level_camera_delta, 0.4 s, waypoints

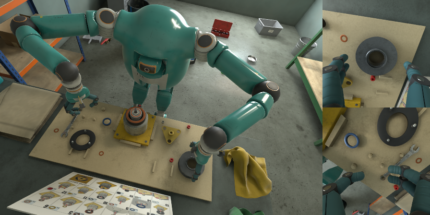R -281 672 441, 0 100 0, -84 1 -55, 47, tips 0 -33 129, 12 31 131, -12 31 130. L 224 690 223, 0 100 0, -12 0 -99, 126, tips 0 73 146, 12 -72 147, -12 -72 147. Base. Camera 766, 10 81 58, 99 -12 0

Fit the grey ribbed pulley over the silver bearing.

R500500500499500500499t500500500i500500500m500500499 L500507500t500500500i500500500m500500500 B499500500
